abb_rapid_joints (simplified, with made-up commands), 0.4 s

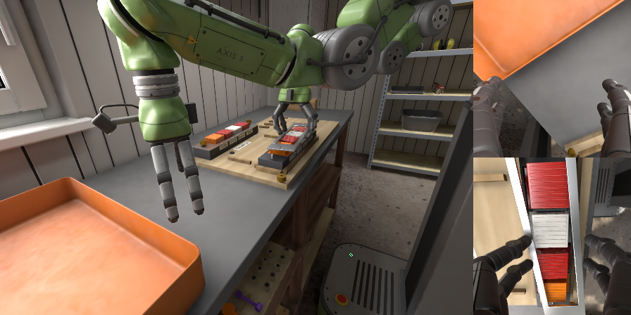R joints -50 1 41 65 129 135 0, 372 145 940, 2 0 -100, -100 1 -2, 69, tips 19 -34 147, 18 50 147, -18 51 146, -18 -35 147. L joints 50 36 -4 78 124 143 -140, 413 597 967, 0 0 -100, 83 -56 0, 126, tips 18 74 147, 18 -74 147, -18 -74 147, -18 74 147. Torso joints 822. Base. Camera 144 801 1152, 52 -75 -40, -83 -55 -6
T_ROB_R: MoveAbsJ [-49.9,1.0,40.6,65.4,129.2,134.8,0.2], v10, fine, tool0;
T_ROB_R: g_MoveTo 68.8;
T_ROB_R: Set_thumb [18.6,-34.4,146.9];
T_ROB_R: Set_index [18.4,50.4,146.5];
T_ROB_R: Set_middle [-18.4,51.3,146.4];
T_ROB_R: Set_ring [-18.4,-35.2,146.6];
T_ROB_L: MoveAbsJ [50.3,35.9,-3.7,78.0,124.1,142.7,-140.3], v10, fine, tool0;
T_ROB_L: g_MoveTo 126.1;
T_ROB_L: Set_thumb [18.4,74.0,146.6];
T_ROB_L: Set_index [18.4,-74.1,146.5];
T_ROB_L: Set_middle [-18.4,-74.1,146.5];
T_ROB_L: Set_ring [-18.4,74.1,146.5];
Set_torso [821.6];
Set_base [0.0,0.0,0.0];

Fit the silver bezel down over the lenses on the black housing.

T_ROB_R: MoveAbsJ [-49.6,0.7,41.3,65.1,129.2,135.5,-1.9], v10, fine, tool0;
T_ROB_R: g_MoveTo 75.9;
T_ROB_R: Set_thumb [18.6,-37.5,146.9];
T_ROB_R: Set_index [18.4,54.6,146.5];
T_ROB_R: Set_middle [-18.4,54.3,146.4];
T_ROB_R: Set_ring [-18.4,-38.4,146.7];
